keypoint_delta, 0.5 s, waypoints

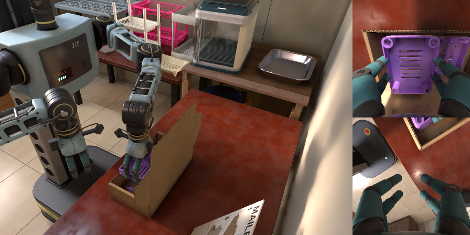R -275 580 508, 0 100 0, 51 0 -86, 34, tips 18 -25 131, 19 25 131, -19 25 131, -19 -25 131. L -99 641 561, 0 100 0, 50 0 87, 83, tips 19 49 131, 19 -50 132, -19 -50 131, -19 49 132. Base. Camera 1352, 1 61 79, 100 -2 0

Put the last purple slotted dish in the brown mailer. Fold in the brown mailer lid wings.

R500500500i500500500m500500500r500500500 L505561499495500488508499510t500496500i500507500m500507500r500493500 B500500500
